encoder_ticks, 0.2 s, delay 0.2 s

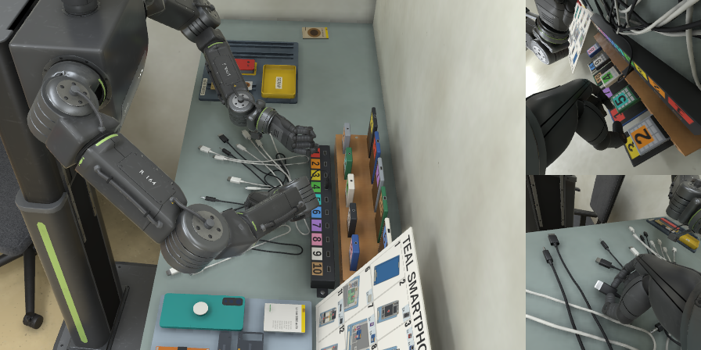R joints 58 30 -91 83 107 -71 -68, 369 -66 14, -30 -15 -94, -46 89 0, 4, tips 14 27 92, 15 49 92, 6 38 52, -9 36 47, -19 35 42. L joints 25 49 -71 112 -58 -39 20, 509 135 105, 96 23 -14, -23 97 0, 13, tips 14 -22 90, 14 -57 92, 5 -37 62, -8 -34 55, -18 -33 50. Torso joints 794. Base. Camera 492 -991 1109, -7 70 -71, 99 11 0
2706,2385,1018,2991,3263,1237,1279,4,14,27,92,15,49,92,6,38,52,-9,36,47,-19,35,42,2329,2607,1243,3324,1383,1607,2280,13,14,-22,90,14,-57,92,5,-37,62,-8,-34,55,-18,-33,50,794,0,0,2048

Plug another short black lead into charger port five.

2699,2382,1001,2979,3266,1251,1264,0,15,35,88,17,43,90,6,38,52,-9,36,47,-18,35,42,2330,2608,1243,3326,1385,1606,2278,13,14,-22,90,13,-58,91,5,-37,63,-9,-34,55,-18,-32,50,793,0,0,2048
